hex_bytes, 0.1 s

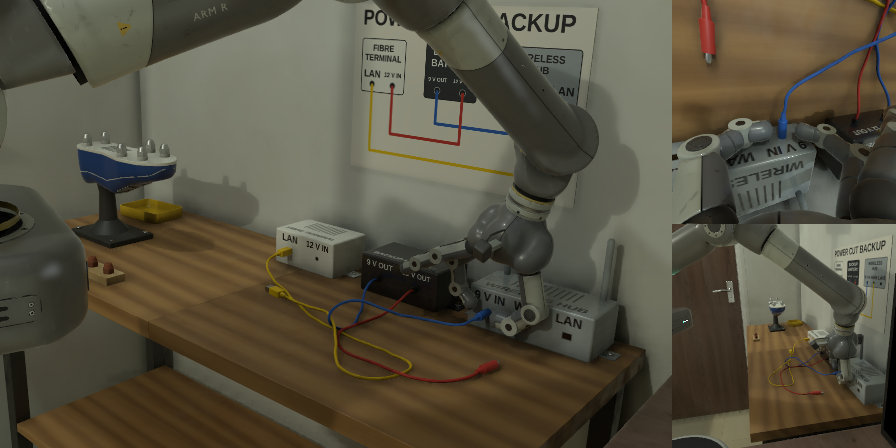R 223 406 984, -21 95 22, -70 -31 64, 27, tips 0 -26 158, 30 124 157, 0 24 160, -30 126 156. Base. Camera 437, 1 27 96, 100 -3 0

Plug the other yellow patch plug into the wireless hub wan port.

80D80C7C18107E286DD33800800800800800800800800800800800800800800800
